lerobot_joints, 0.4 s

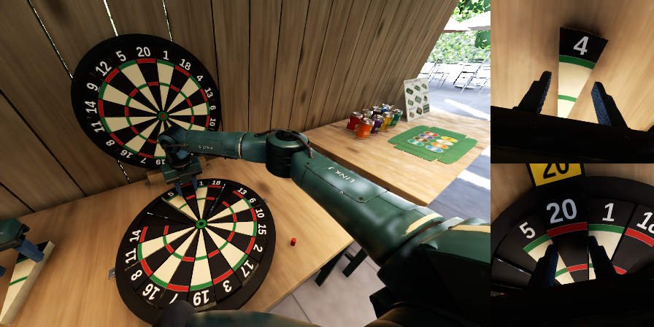R joints 87 1 -92 54 -95 82 44, 574 19 860, 9 2 -100, 18 -98 0, 42. L joints 99 67 -112 88 -86 77 31, 469 426 845, 0 0 -100, 18 -98 0, 57. Torso joints 330. Base. Camera 112 -30 1274, 76 -28 -59, -34 -94 0
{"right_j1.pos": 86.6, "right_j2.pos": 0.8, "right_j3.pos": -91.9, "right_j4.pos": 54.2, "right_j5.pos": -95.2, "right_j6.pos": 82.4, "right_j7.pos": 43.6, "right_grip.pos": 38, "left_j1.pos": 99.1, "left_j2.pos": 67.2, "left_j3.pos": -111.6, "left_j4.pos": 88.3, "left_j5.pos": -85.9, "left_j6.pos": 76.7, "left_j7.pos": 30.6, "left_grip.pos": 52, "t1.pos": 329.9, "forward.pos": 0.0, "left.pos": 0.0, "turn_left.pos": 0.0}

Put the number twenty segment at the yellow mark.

{"right_j1.pos": 85.7, "right_j2.pos": 0.1, "right_j3.pos": -92.1, "right_j4.pos": 52.8, "right_j5.pos": -94.1, "right_j6.pos": 83.9, "right_j7.pos": 42.7, "right_grip.pos": 32, "left_j1.pos": 97.3, "left_j2.pos": 66.6, "left_j3.pos": -112.0, "left_j4.pos": 87.6, "left_j5.pos": -86.3, "left_j6.pos": 74.9, "left_j7.pos": 30.6, "left_grip.pos": 52, "t1.pos": 329.9, "forward.pos": 0.0, "left.pos": 0.1, "turn_left.pos": 0.0}
